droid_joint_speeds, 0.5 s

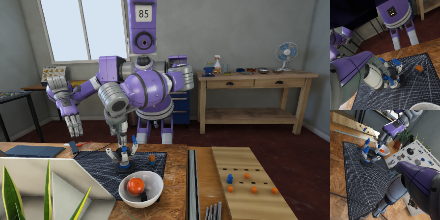R joints 41 61 6 129 81 -84 -8, 416 -258 171, 0 -1 -100, 70 71 -1, 96, tips 15 -12 123, 21 106 124, 4 106 125, -13 107 122. L joints 123 8 -97 55 130 -97 -105, 512 -12 164, 1 2 -100, 89 45 2, 8, tips 15 -33 124, 25 -56 126, 6 -55 125, -10 -43 56. Torso joints 358. Base. Camera 1081 223 479, -94 -11 -32, -11 99 -4

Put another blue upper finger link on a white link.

[-0.01, 0.00, 0.00, 0.00, -0.01, 0.00, -0.01, 0.00, 0.000, 0.000, 0.000, 0.000, 0.000, 0.000, 0.000, 0.000, 0.000, 0.000, 0.000, 0.000, 0.00, 0.03, -0.04, 0.02, 0.06, 0.10, 0.04, 1.00, 0.000, 0.000, 0.000, 0.000, 0.000, 0.000, 0.000, 0.000, 0.000, 0.000, 0.000, 0.000, 0.003, 0.000, 0.000, 0.000]
